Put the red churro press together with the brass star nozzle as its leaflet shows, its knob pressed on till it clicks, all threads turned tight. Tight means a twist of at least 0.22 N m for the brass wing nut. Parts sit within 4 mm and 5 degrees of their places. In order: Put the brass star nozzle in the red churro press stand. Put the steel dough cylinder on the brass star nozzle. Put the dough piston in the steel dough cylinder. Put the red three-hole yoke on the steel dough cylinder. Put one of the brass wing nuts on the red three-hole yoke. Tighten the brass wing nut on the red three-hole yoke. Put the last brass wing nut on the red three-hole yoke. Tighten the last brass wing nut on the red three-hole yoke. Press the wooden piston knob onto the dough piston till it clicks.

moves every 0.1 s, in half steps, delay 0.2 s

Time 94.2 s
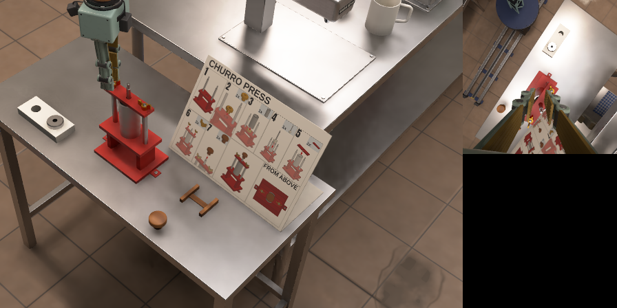C548 R448805576500600500524500597026e352652559

R539552409498500500521
R551560418
R558566427498500498505
R559572435
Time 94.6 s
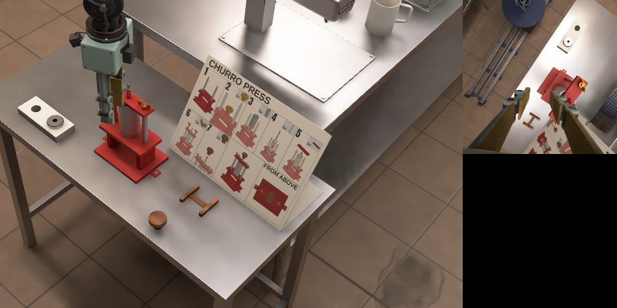C548 R452811556499600501524499597059e359656549

R557576435
R554582438
R552582438497500496503
R550584440
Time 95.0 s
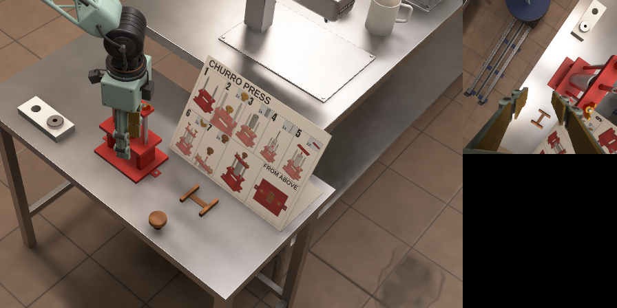C548 R464826542499600501524499597064e372669541

R550584440497500496500
R548586442
R546584443
R538574454
